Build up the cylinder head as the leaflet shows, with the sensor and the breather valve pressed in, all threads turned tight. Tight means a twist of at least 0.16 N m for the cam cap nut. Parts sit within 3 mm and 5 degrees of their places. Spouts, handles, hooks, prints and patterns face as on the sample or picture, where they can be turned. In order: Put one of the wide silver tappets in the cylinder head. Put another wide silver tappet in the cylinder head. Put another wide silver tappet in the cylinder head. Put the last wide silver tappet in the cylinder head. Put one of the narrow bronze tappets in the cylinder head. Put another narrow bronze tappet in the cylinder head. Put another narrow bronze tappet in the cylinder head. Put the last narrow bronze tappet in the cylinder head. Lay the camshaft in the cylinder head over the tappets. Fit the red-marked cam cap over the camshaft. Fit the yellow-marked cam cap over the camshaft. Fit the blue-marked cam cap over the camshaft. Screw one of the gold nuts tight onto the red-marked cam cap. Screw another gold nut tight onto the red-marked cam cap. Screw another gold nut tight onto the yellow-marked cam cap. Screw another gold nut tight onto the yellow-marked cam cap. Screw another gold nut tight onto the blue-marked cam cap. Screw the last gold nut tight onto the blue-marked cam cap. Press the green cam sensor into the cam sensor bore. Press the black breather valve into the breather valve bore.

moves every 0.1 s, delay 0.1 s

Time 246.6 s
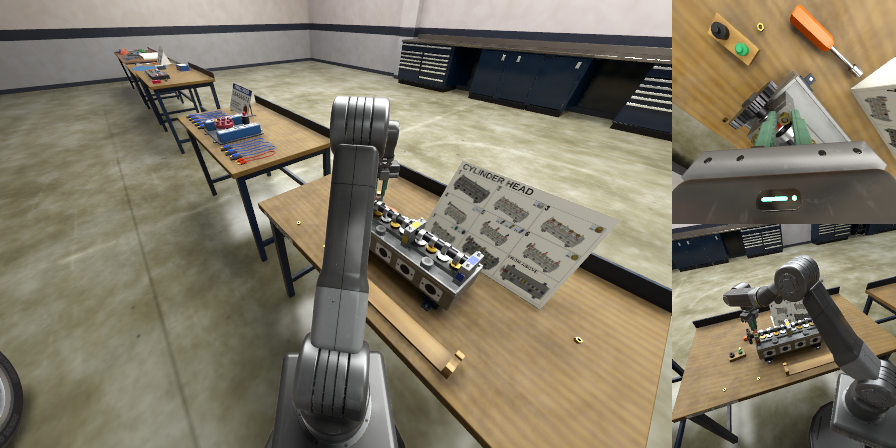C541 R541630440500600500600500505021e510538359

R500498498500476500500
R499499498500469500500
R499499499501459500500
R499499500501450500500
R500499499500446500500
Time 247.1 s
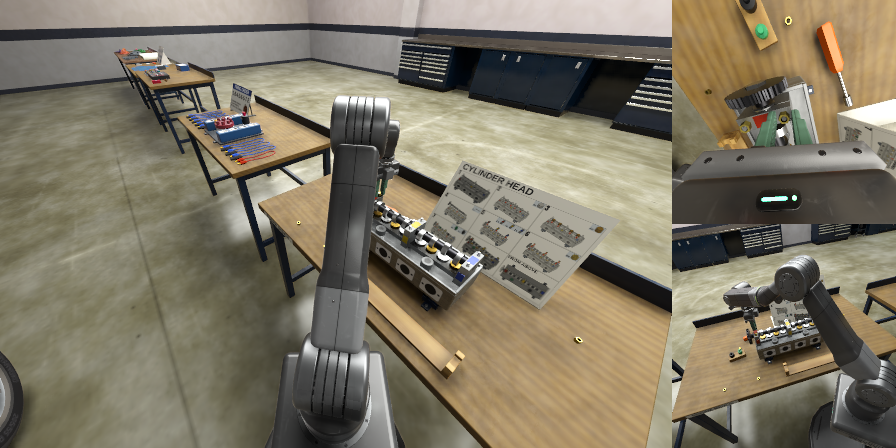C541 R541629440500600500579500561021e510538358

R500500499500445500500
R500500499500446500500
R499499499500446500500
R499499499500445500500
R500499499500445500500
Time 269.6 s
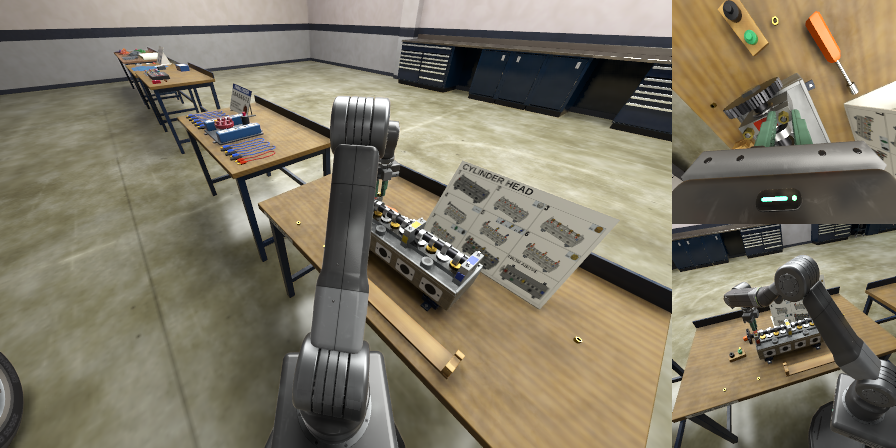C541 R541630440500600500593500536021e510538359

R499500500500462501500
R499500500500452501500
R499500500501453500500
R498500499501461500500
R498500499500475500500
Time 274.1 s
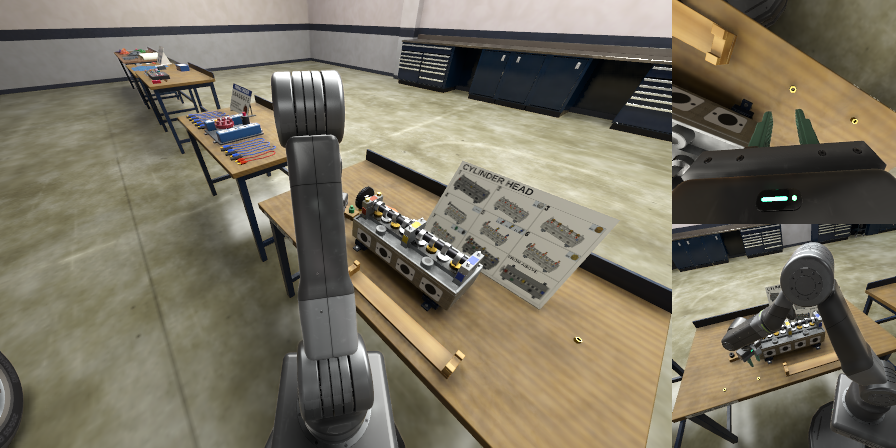C541 R493650416501600499401501516032e488529347

R488546498500467501500
R493539499501476500500
R497527499501485500500
R500514498
hold
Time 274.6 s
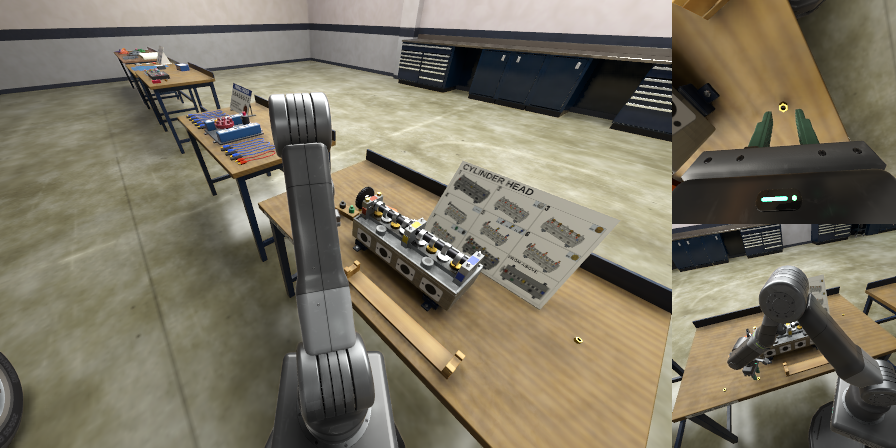C541 R490668415500600500403500477032e484537357

R500499499500500500500
hold
R500500500
R501508500500503500500
R501515499500505500500
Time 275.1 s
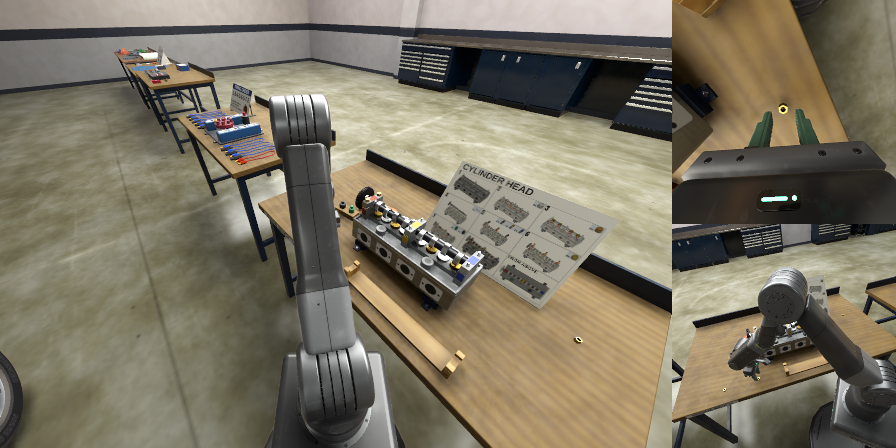C541 R490669416500600500402500479032e484538358

R501518499
R501515499501501500500
R500508499
R500502499
hold
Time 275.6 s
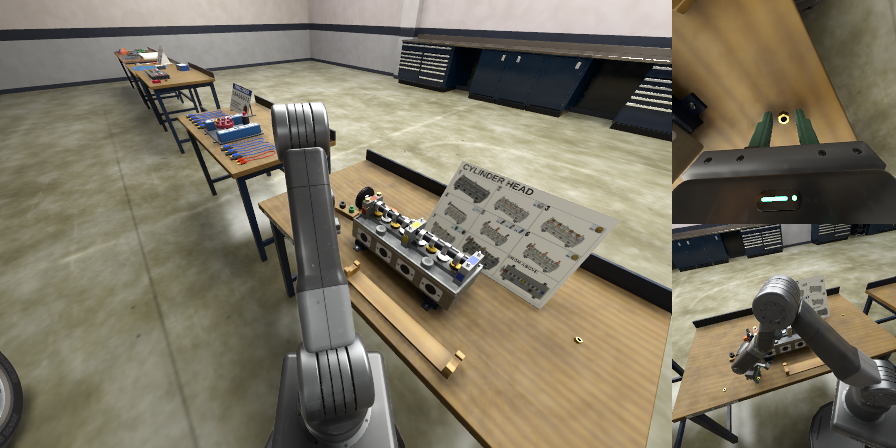C541 R490676415500600500402500481032e483542362

R500499499500500500468
R500499499
hold
hold
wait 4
R504487498500496500500
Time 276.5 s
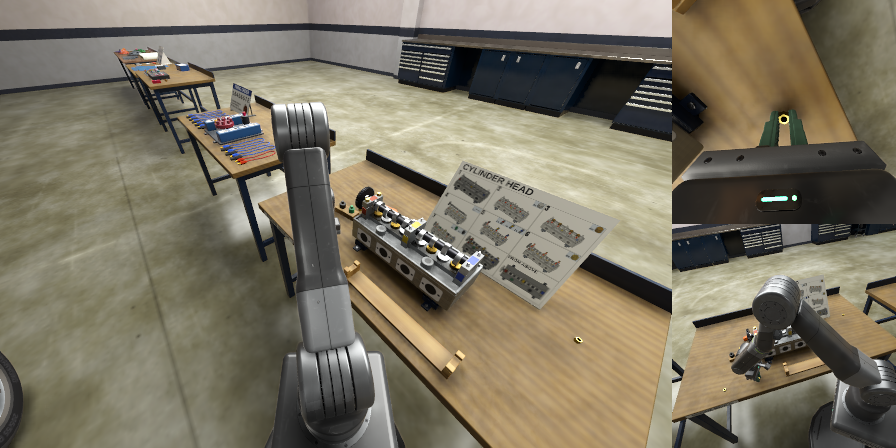C541 R490676415500600500402500481013e483542362

R509475496500490500500
R520466493500481500500
R530463490500473500500
R535464488500468500500
R536467488500464500500
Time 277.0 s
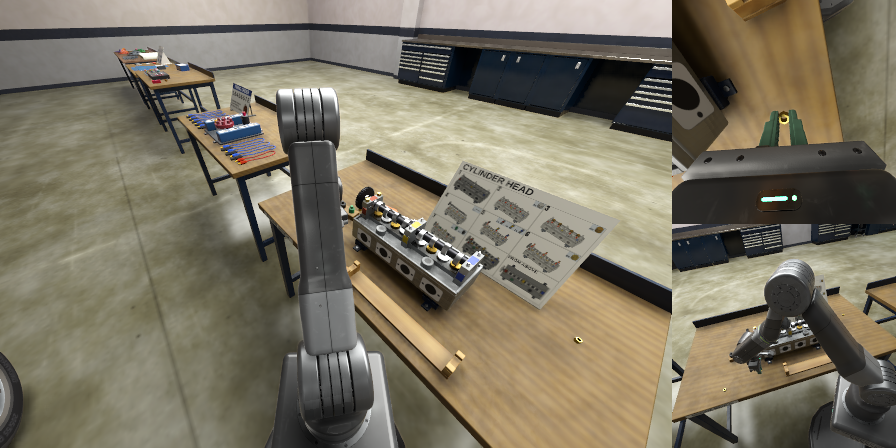C541 R500660412500600500414500450013e491531350

R536471488499463500500
R535473488500463499500
R534475488500462499500
R533475488500462500500
R533476489500463500500
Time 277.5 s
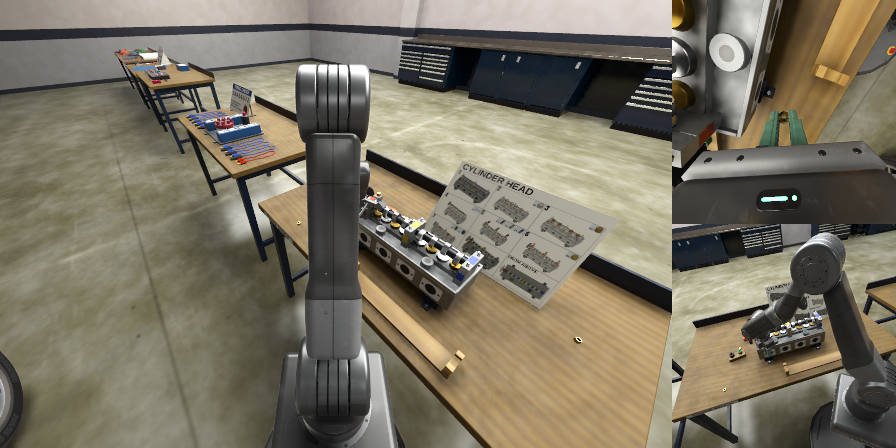C541 R519645406500600500467500405013e501523339

R534476489500463499500
R534475488500462499500
R535474488500462500500
R538474487500463500500
R540474486500464500500
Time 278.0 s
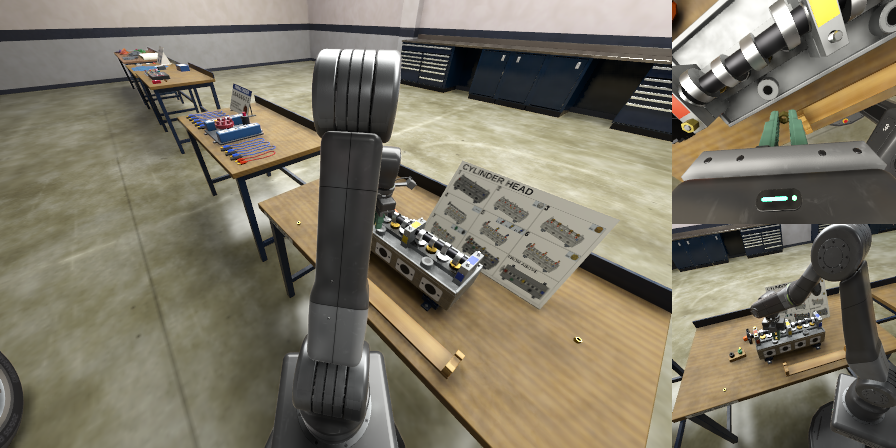C541 R538631400499600500537500407013e508519330

R542477486500467500500
R541483486500471499500
R530497489500480499500
R517509493500488500500
R507509497
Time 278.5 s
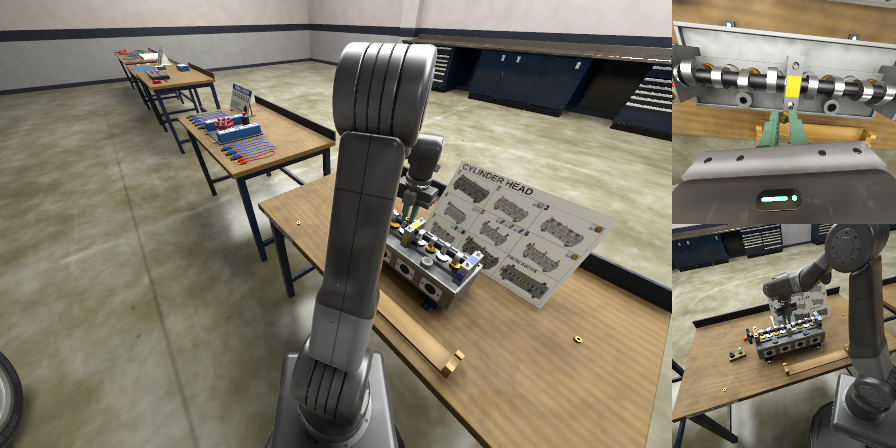C541 R558624393499600500578500437013e514519327

hold
hold
hold
hold
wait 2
R498499500
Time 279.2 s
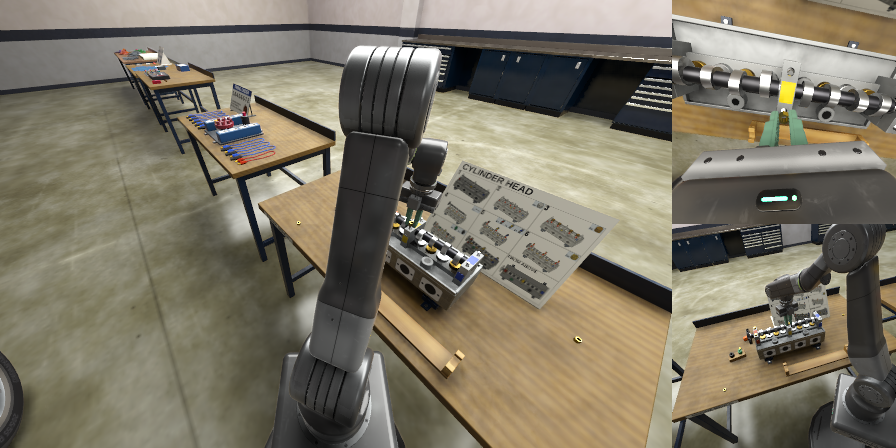C541 R559626393499600500579500439013e515519327

hold
hold
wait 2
R499501499
R499502499501499499500
R500503499
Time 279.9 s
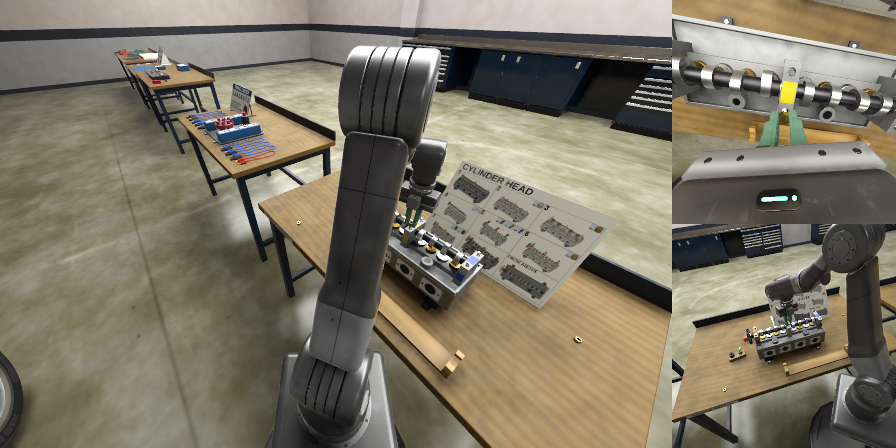C541 R559626393499600500580500439013e514519328

R500503499500500500500
R499504499
R499504499
R499504499
R499503499
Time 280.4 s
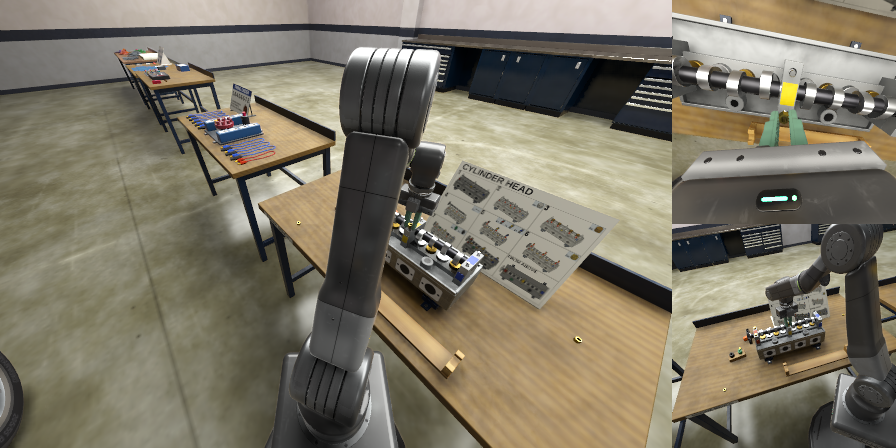C541 R559629393500600500580500440013e515520329

hold
hold
R499501500500511500500
R499501500500524500500
R499501500500538500500
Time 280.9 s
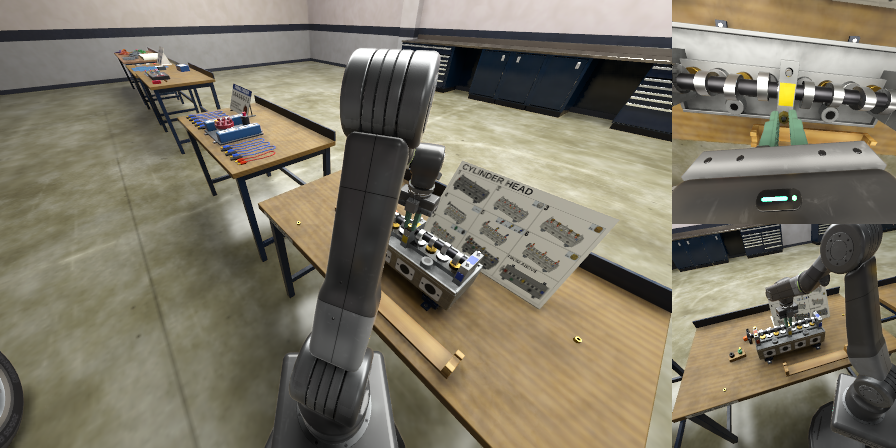C541 R559629393500600500568500427013e515520329

R499501500500549500500
R499501500500554500500
R499501500500555500500
R499501499500555500500
R499501499500555500500
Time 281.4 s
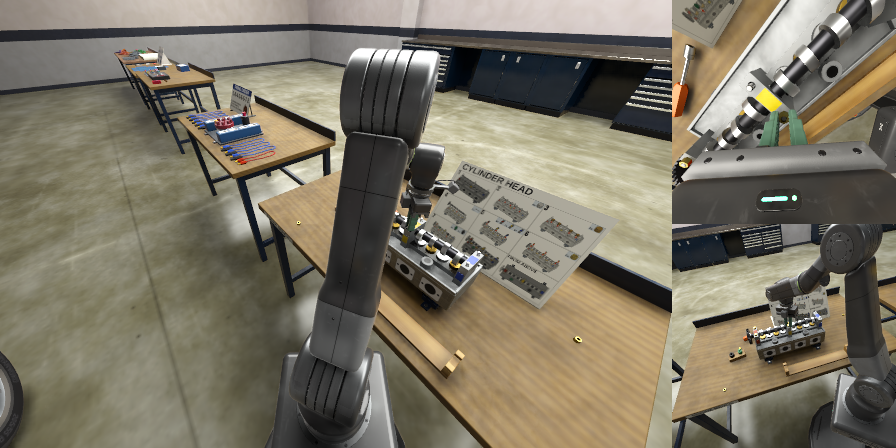C541 R559629393500600500477500403013e515520329

R499501499500556500500
R499501499500556500500
R499501499500555500500
R499501499500555500500
R499501499500555500500
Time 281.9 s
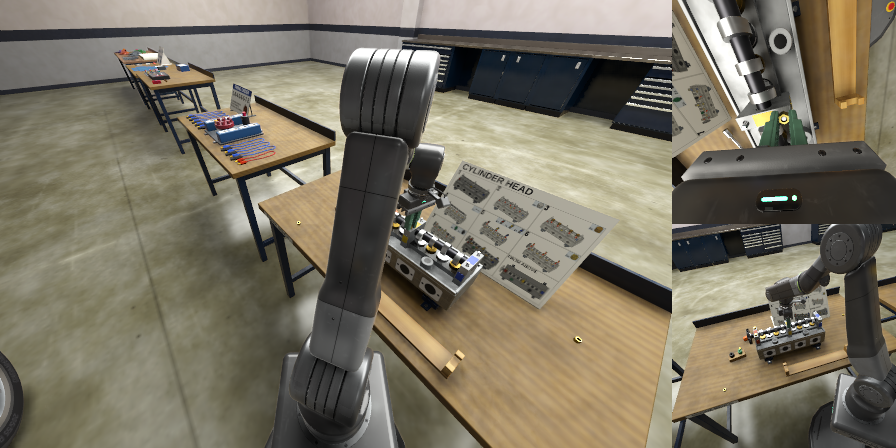C541 R559629393500600500404500472013e515520329

R499501499500555500500
R499501499500556500500
R499501499500556500500
R499501499500555500500
R499501499500555500500
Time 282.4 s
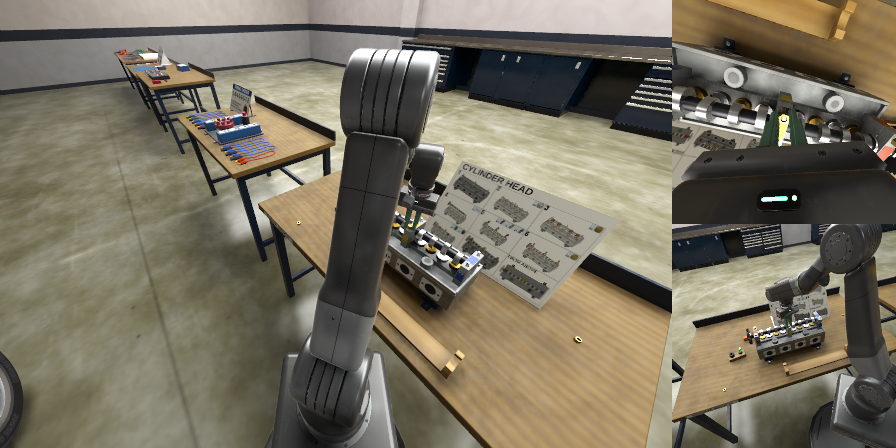C541 R559629393500600500427500569013e515520329

R499500499500555500500
R499500499500556500500
R499500499500556500500
R498500499500555500500
R498500499500554500500
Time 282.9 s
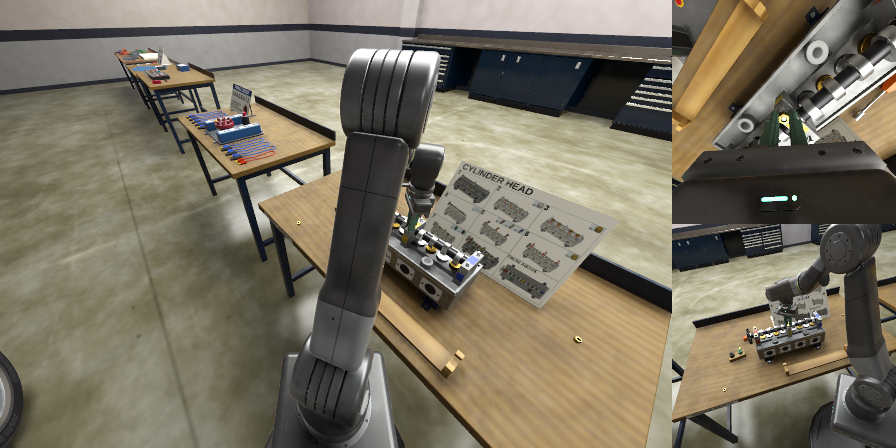C541 R559629393500600500524500597013e515520329

R498500499500554500500
R499500499500555500500
R499500499500555500500
R499500500500554500500
R499500500500552500500
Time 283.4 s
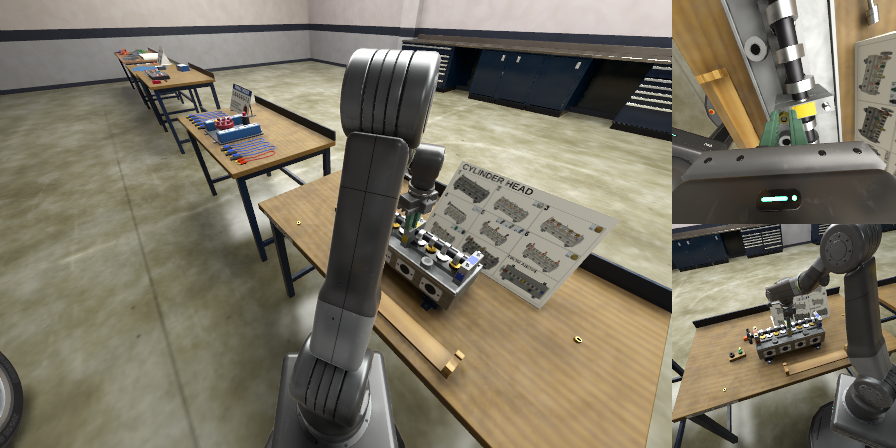C541 R559629393500600500596500529013e515520329

R499500500500543500500
R499500500500530500500
R499500500500515500500
R499500500500505500500
hold
